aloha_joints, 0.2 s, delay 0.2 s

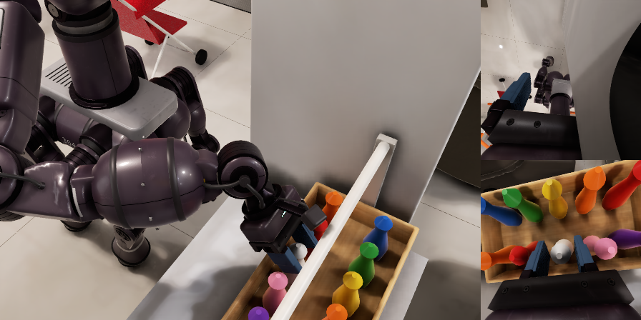R joints 60 58 -34 98 36 -65 46, 792 -293 96, 61 0 -79, 0 -100 1, 44. L joints 109 61 -63 131 97 -95 96, 523 86 297, 0 0 -100, 0 -100 0, 94. Torso joints 117. Camera 927 -657 731, -37 56 -74, 84 54 -1
[1.896, 1.060, -1.099, 2.292, 1.696, -1.654, 1.670, 1.00, 1.053, 1.010, -0.591, 1.703, 0.633, -1.143, 0.800, 0.46, 0.117]

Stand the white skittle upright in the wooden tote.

[1.895, 1.060, -1.099, 2.292, 1.696, -1.654, 1.669, 1.00, 0.982, 1.132, -0.508, 1.970, 0.683, -1.276, 0.895, 0.46, 0.117]
